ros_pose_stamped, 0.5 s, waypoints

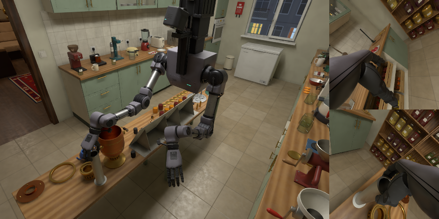R 721 -155 300, 0 0 -100, 97 26 0, 47, tips 15 14 124, 23 76 125, 5 77 125, -12 42 56, -28 39 51. L 539 286 319, 4 25 -97, -83 -53 -17, 96, tips 15 12 123, 26 -105 124, 5 -106 125, -16 -106 122, -40 -102 103. Base. Camera 1031 596 1117, -66 -51 -55, -63 77 4
right_pose: {position: {x: 0.7206, y: -0.1552, z: 0.3002}, orientation: {x: 0.609, y: 0.793, z: 0.002, w: 0.001}}
right_gripper: {position: 0.0472}
right_thumb: {thumb_x: 0.0149, thumb_y: 0.0143, thumb_z: 0.1244}
right_index: {index_x: 0.0231, index_y: 0.0760, index_z: 0.1253}
right_middle: {middle_x: 0.0050, middle_y: 0.0769, middle_z: 0.1248}
right_ring: {ring_x: -0.0117, ring_y: 0.0421, ring_z: 0.0559}
right_little: {little_x: -0.0275, little_y: 0.0392, little_z: 0.0512}
left_pose: {position: {x: 0.5391, y: 0.2864, z: 0.3192}, orientation: {x: -0.874, y: 0.468, z: 0.043, w: 0.122}}
left_gripper: {position: 0.0960}
left_thumb: {thumb_x: 0.0150, thumb_y: 0.0120, thumb_z: 0.1231}
left_index: {index_x: 0.0259, index_y: -0.1054, index_z: 0.1244}
left_middle: {middle_x: 0.0050, middle_y: -0.1062, middle_z: 0.1253}
left_ring: {ring_x: -0.0161, ring_y: -0.1063, ring_z: 0.1217}
left_little: {little_x: -0.0397, little_y: -0.1020, little_z: 0.1032}
base: {forward: 0.0000, left: 0.0000, turn_left: 0.000}

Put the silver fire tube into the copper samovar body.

right_pose: {position: {x: 0.7211, y: -0.1789, z: 0.4158}, orientation: {x: 0.609, y: 0.793, z: 0.001, w: 0.000}}
right_gripper: {position: 0.0324}
right_thumb: {thumb_x: 0.0171, thumb_y: 0.0434, thumb_z: 0.1181}
right_index: {index_x: 0.0222, index_y: 0.0601, index_z: 0.1221}
right_middle: {middle_x: 0.0050, middle_y: 0.0628, middle_z: 0.1208}
right_ring: {ring_x: -0.0116, ring_y: 0.0423, ring_z: 0.0554}
right_little: {little_x: -0.0273, little_y: 0.0394, little_z: 0.0507}
left_pose: {position: {x: 0.5397, y: 0.2861, z: 0.3193}, orientation: {x: -0.874, y: 0.468, z: 0.042, w: 0.121}}
